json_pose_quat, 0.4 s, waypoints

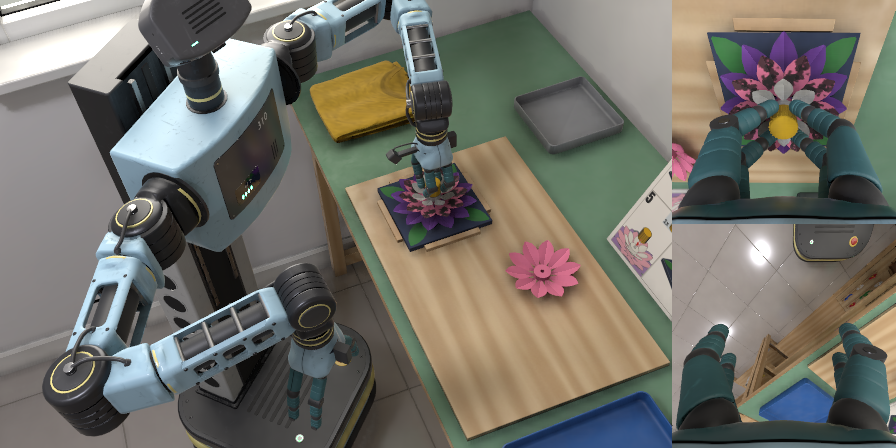R 382 -285 197, 0 0 -100, 0 100 0, 112, tips 19 -66 131, 19 66 131, -19 66 131, -19 -66 131. L 346 248 83, 0 0 -100, -70 71 0, 10, tips 19 13 131, 19 -13 131, -19 -14 131, -19 15 131. Base. Camera 756 -761 1250, -36 55 -76, 89 44 -10
{"right": {"position": [0.382, -0.285, 0.197], "rotation": [0.001, 0.000, -1.000, -0.001], "gripper": 0.112, "thumb": [0.019, -0.066, 0.131], "index": [0.019, 0.066, 0.131], "middle": [-0.019, 0.066, 0.131], "ring": [-0.019, -0.066, 0.131]}, "left": {"position": [0.346, 0.248, 0.083], "rotation": [0.000, 0.381, -0.925, 0.000], "gripper": 0.010, "thumb": [0.019, 0.013, 0.131], "index": [0.019, -0.013, 0.131], "middle": [-0.019, -0.014, 0.131], "ring": [-0.019, 0.015, 0.131]}, "base": [0.000, 0.000, 0.000]}

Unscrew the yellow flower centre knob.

{"right": {"position": [0.382, -0.286, 0.197]}, "left": {"gripper": 0.000, "thumb": [0.019, 0.005, 0.131], "index": [0.019, -0.005, 0.131], "ring": [-0.019, 0.013, 0.131]}}
